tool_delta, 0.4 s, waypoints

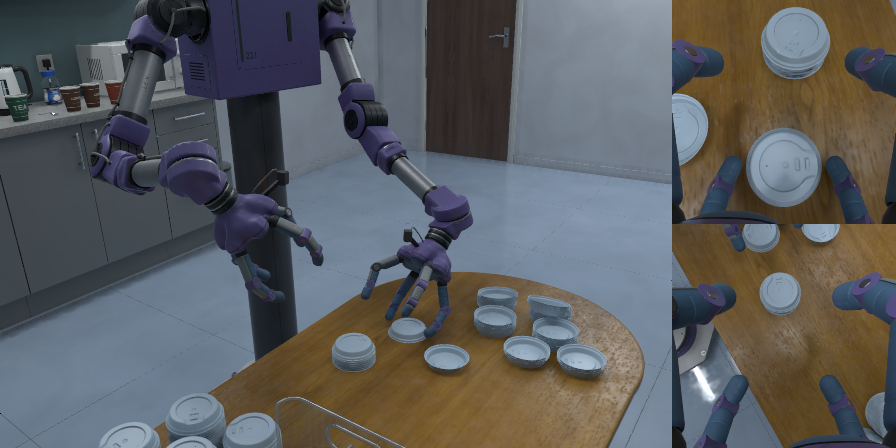R -115 478 1044, 55 81 21, -28 42 -86, 119, tips 0 -69 179, 70 0 179, 0 70 179, -70 0 179. L 111 665 1178, -53 67 -51, -83 -52 18, 144, tips 0 82 179, 82 0 179, 0 -82 179, -81 0 179. Camera 734, -2 35 94, 100 5 0

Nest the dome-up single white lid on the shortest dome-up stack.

R500500500500500500501t500500500i500500500m500500500r500500500 L493493510500500500501t500500500i500500500m500500500r500500500
